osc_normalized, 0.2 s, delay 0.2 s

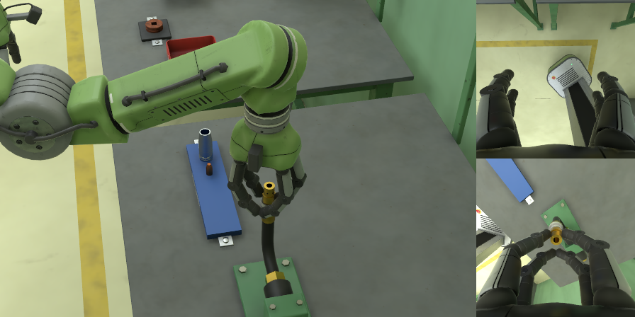R 450 -608 193, 1 1 -100, 35 -94 0, 14, tips 18 -14 146, 18 16 146, -18 6 146, -18 -6 146. L 381 -74 186, 1 -3 -100, -64 -77 1, 126, tips 18 74 147, 18 -74 147, -18 -74 147, -18 74 147. Base. Camera -166 -1101 979, 56 49 -67, 66 -75 0

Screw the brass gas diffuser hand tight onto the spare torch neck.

[0.020, -0.028, -0.003, 0.002, 0.001, 0.473, 0.65, 0.000, -0.031, 0.001, 0.000, 0.030, 0.002, 0.000, 0.026, 0.001, 0.000, -0.026, 0.001, 0.000, 0.000, 0.000, 0.000, 0.000, 0.000, -1.00, 0.000, 0.000, 0.000, 0.000, 0.000, 0.000, 0.000, 0.000, 0.000, 0.000, 0.000, 0.000, 0.000, 0.000, 0.000]
